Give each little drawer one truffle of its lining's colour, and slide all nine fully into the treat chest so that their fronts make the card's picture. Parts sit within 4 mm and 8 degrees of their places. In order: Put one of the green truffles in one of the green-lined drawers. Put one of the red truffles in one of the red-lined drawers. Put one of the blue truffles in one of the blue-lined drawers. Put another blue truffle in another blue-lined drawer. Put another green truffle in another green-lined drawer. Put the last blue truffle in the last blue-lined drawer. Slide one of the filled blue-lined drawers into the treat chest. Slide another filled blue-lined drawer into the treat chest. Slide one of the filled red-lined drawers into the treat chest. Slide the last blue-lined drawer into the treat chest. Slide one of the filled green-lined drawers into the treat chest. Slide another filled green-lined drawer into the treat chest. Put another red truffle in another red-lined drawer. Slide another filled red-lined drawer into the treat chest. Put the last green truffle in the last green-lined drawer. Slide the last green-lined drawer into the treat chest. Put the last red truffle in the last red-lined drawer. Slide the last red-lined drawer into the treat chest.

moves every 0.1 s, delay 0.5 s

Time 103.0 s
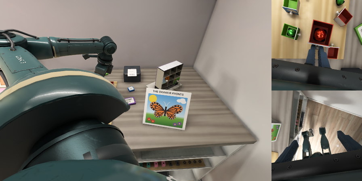C541 R591542258500600500554500416110e600501185 L455597381464593509515496599010e414535332 E557540

L553492489497510501500
L553493489496510501500
L554495488496511501500e548510522
L554497489496511502500e549502519
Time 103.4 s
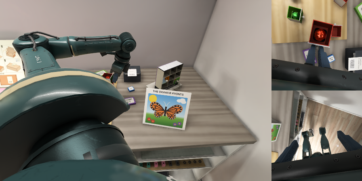C541 R591542258500600500554500416110e600501185 L477592376465593512526497597010e425539342 E557540

L554498489497512502500e550497515
Re499500500 L554499490499513501500e549496511
L554500491499513500500e549493508
Re499501500 L554501493500514499500e548486504
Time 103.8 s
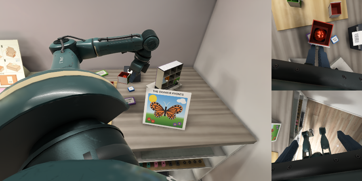C541 R591542258500600500554500416110e600501185 L499589371466593512540503592010e444545352 E557540

L555501495501514498500e546481500
L554502499502515498500e546485497
L553505505501516499500
L551510511500517500500
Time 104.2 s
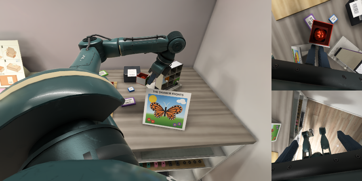C541 R591543258500600500554500416110e600501185 L521589367466593516555506583010e465543357 E557540

L547520515500515499500
L540530516501512498500
L528540514501508498500
L517544512501504499500e516517494
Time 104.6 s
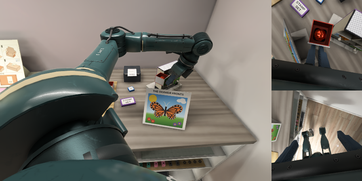C541 R591542258500600500554500416110e600501185 L544589366471593524572504569010e484537357 E557540

L507538509e509514496
L499528506
L491516502
L485508501500500499500
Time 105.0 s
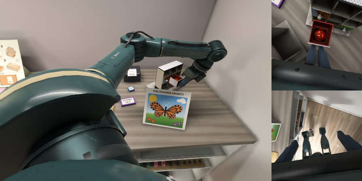C541 R591542258500600500554500416110e600501185 L561600372477593528583503556010e498542353 E557540

L483502500501500499500
L483500499501500499500
L483499499
L485499499500499499500
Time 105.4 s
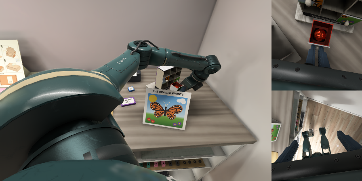C541 R591542258500600500554500416110e600501185 L561613374478593529584503555010e500547352 E557540

L491499500
L497500500
hold
hold
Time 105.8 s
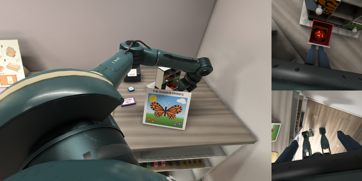C541 R591542258500600500554500416110e600501185 L554613374479593530584501555010e492547355 E557540

L499500500
L498500501
L498500503501501500500
L497500504
L497500505
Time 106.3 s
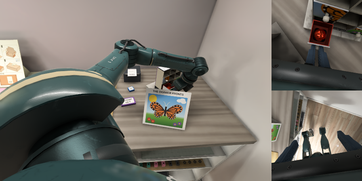C541 R591542258500600500554500416110e600501185 L552613374479593530583501555010e489547355 E557540

L497500505
L497500505
L497500505
L497499505
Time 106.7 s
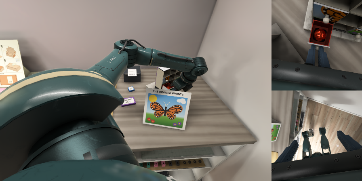C541 R591542258500600500554500416110e600501185 L551613375480593531584500555010e489547356 E557540

L497500505
L497500504
L497500504
L497500504
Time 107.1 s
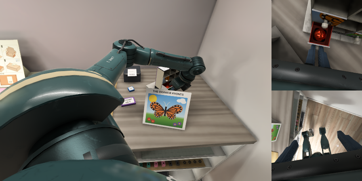C541 R591542258500600500554500416110e600501185 L550613377480593531584500555010e487547356 E557540

L497500505
L496500505
L496500505
L497500504
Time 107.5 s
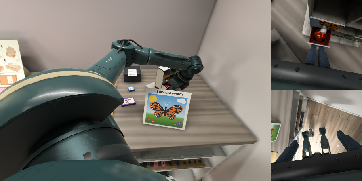C541 R591542258500600500554500416110e600501185 L549613379480593531584500555010e486547356 E557540

L497500504
L497500505
L497500505
L497500504
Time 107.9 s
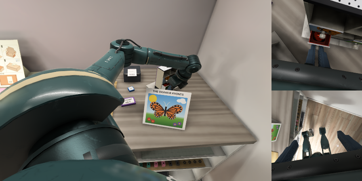C541 R591542258500600500554500416110e600501185 L547613381480593531584500555010e485547356 E557540

L497500504e497497500
Re501502501 L497500505e498496500
L497500505
L497501505
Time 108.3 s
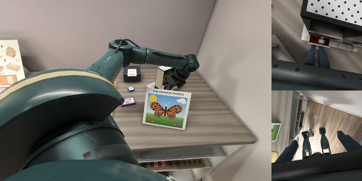C541 R591542258500600500554500416110e600501185 L546613383480593531584500555010e484547357 E557540

L497499504
L497500503
hold
L500501501500500500510
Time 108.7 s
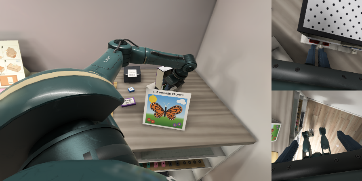C541 R591542258500600500554500416110e601502185 L545613385480593531584500555010e483546357 E557540

hold
L500500500
hold
hold
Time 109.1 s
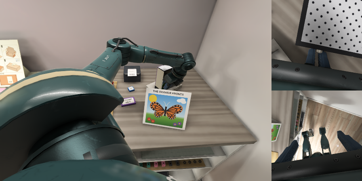C541 R591542258500600500554500416110e600502185 L544613386480593531584500554010e482546357 E557540

hold
L505499493495500497514
L509497486491501494500
L508494480489505493500
L504493479490510494500
L497492483493515496500
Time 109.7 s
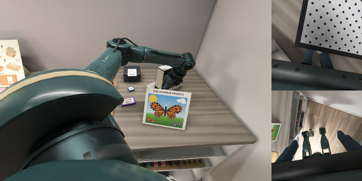C541 R591542258500600500554500416110e600502185 L544613386480593531584500555020e482546357 E557540

L491491488497518499500
L488491492501519500500
L486492494503519501500
L484493495504518501500
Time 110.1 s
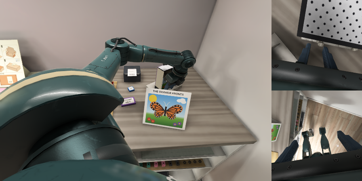C541 R591542258500600500554500416110e600502185 L546611380488597520586500551034e479546357 E557540

L483493496504518501500
L480493496503519501500
L476493497503519500500
L471493497502519500500
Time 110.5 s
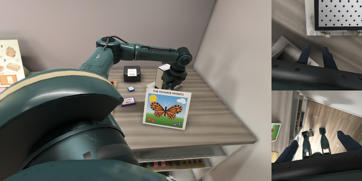C541 R591542258500600500554500416110e600502185 L543608375495598520596500527034e470545358 E557540

L467494497502519500500
L464494497501519500500
L460495498501519500500
L456495498500519501500
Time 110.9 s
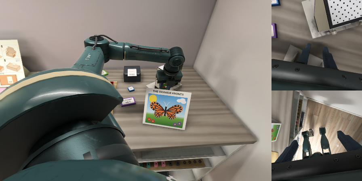C541 R591542258500600500554500416110e600502185 L534605373501597526600500497034e458544357 E557540

L453496498499519501500
Re500500500 L450496499499519501500e450502465
L446496499499519501500
L445497499498519501500
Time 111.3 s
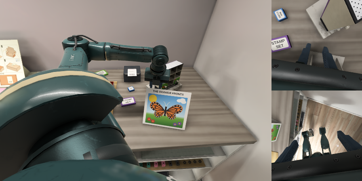C541 R591542258500600500554500416110e600502185 L521602372508596527596500473034e439543351 E557540

L445497499498519501500
L445496499499519502500e468503457
L444496499499519502500e473503458
L445497499499519502500e478505460
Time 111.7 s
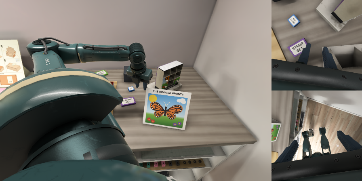C541 R591542258500600500554500416110e600502185 L501600372514596523585500448034e418543337 E557540

L446498500499520502500
L447500500499520502500
L447501500499520502500
L449502501499519502500e493501480
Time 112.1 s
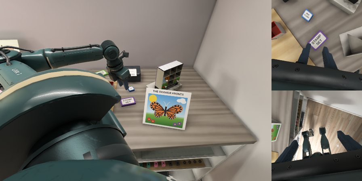C541 R591542258500600500554500416110e600502185 L478598371518597517568500427034e404544318 E557540

L451503502500519502500e495502484
L452504502500520502500e497502489
L452505502500520503500e498501492
L454507502500520503500
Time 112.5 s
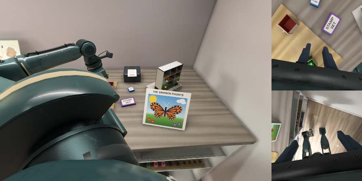C541 R591543258500600500554500416110e601502185 L456599371520597510545500411034e398546305 E557540

L455507503500519502500
L455508503500519502500
L456509504500519502500
L457510504501520502500
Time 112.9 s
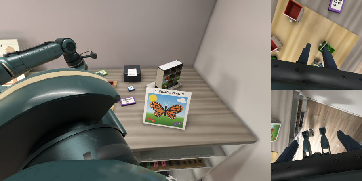C541 R591542258500600500554500416110e600501185 L435599372520598504519500402034e396545299 E557540

L458510504501520502500
L458510504501519503500
L458511505501519503500
L457511504501520502500
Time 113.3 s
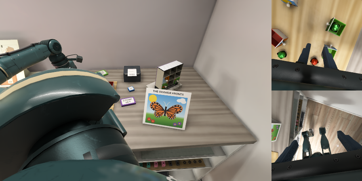C541 R591542258500600500554500416110e600502185 L416602373517598498492500400034e396546300 E557540

L458510504501520502500
L458510504501519502500
L460510505502518502500
L466509504502516502500
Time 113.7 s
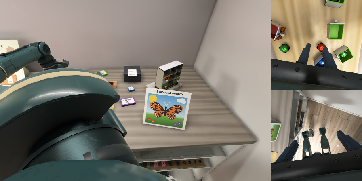C541 R591542258500600500554500416110e600502185 L398607375514599495465500406034e398546304 E557540

L475506503501512502500
L487503501
L496501501500502500500
L499500500
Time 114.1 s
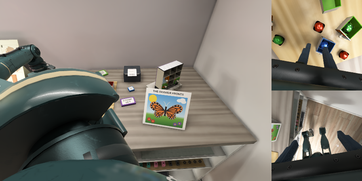C541 R591542258500600500554500416110e600502185 L380611376510599492441500419034e401548311 E557540

hold
L500501500500500501484
L501507499
L502513499
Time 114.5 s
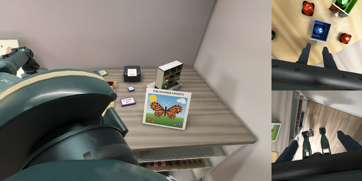C541 R591542258500600500554500416110e600502185 L372613377507599492430500428034e403549316 E557540

L503517499
L504518498
L503517498
L502514498
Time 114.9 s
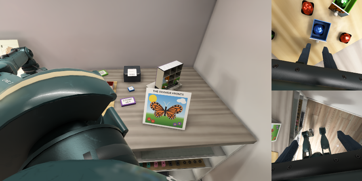C541 R591542258500600500554500416110e600502185 L372613377507599492430499429030e403549316 E557540

L501509499
hold
L500501500
L500500500500500500482
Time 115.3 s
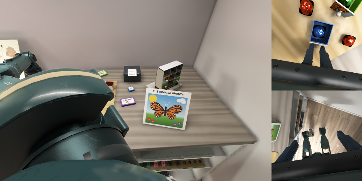C541 R591542258500600500554500416110e600502185 L373620377507599492430499429018e403553315 E557540

hold
hold
L500500500
hold
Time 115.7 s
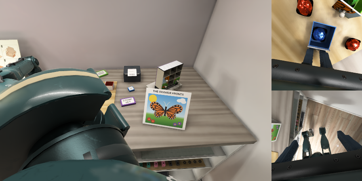C541 R591542258500600500554500416110e600502185 L373624376507599492430499429018e403554315 E557540

hold
L500490500500498500500
L501478500500496500500
L502464499500494500500
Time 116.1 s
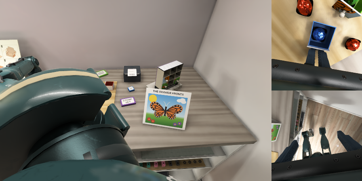C541 R591542258500600500554500416110e600502185 L373624376507599492430499429010e403554315 E557540

L505456498500491499500
L512452495500487499500
L519452493500484500500
L523454492500481500500
L526458492500481499500
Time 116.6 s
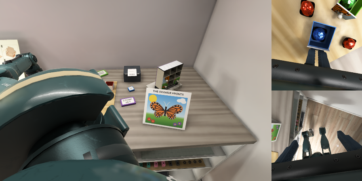C541 R591542258500600500554500416110e600502185 L374615376507599493433499425010e402550313 E557540

L530464492500481499500
L534471493499481499500
L539478494499481499500
L542483494499481499500
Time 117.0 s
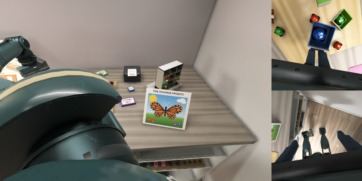C541 R591542258500600500554500416110e600502185 L380596374508600495451500413010e398541305 E557540

L546487494500480500500
L548491495500480500500
L551495496500481499500
L552497496500481499500
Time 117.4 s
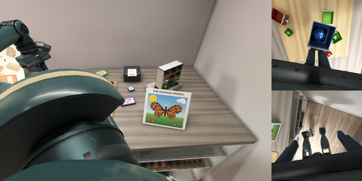C541 R591542258500600500554500416110e600502185 L394583371510599498477500403010e396536298 E557540

L554498496500481499500
L555499496500480499500
L555500497500480499500
L554500497500481499500
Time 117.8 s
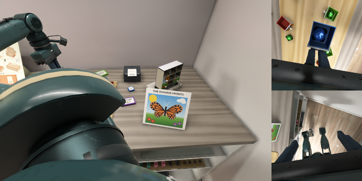C541 R591542258500600500554500416110e600502185 L414579369510599501504500400010e396535295 E557540

L554500496500481499500
L555500496499480499500e510498529
L555500496499480499500
L555500496500481500500
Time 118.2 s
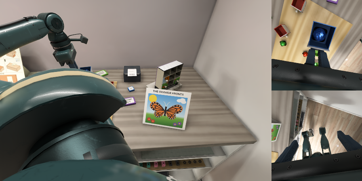C541 R591542258500600500554500416110e600502185 L437578367510599504532501405010e397532298 E557540

L554500496500481500500
L555500496500480499500
L555500497500480499500
L555500496500481500500
